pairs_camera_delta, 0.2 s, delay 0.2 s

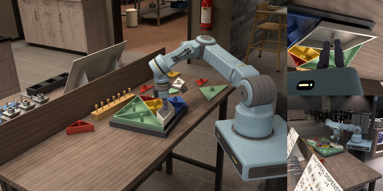R 97 52 1428, 14 91 40, -7 41 -91, 12. Base. Camera 1530, -4 -91 -41

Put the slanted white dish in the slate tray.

position x=+0 y=+9 z=+4 grip=-12 | base forward=+0 left=+0 turn_left=+0.0
